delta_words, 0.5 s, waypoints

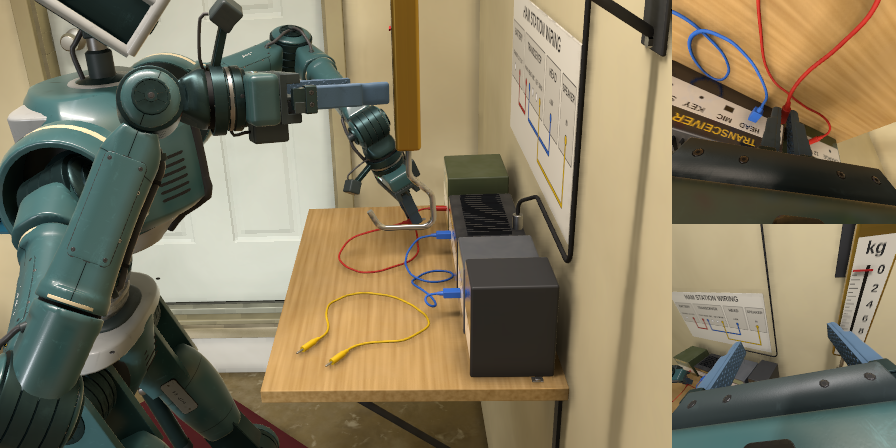R 9 188 762, 95 7 29, 30 -17 -94, 110. L 113 580 1325, 37 92 12, -30 0 95, 10. Base. Camera 655, -3 40 91, 100 6 0

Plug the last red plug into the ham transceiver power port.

R right 0 L right 37 down 18 away 17 cw 21 close 10 B500500500
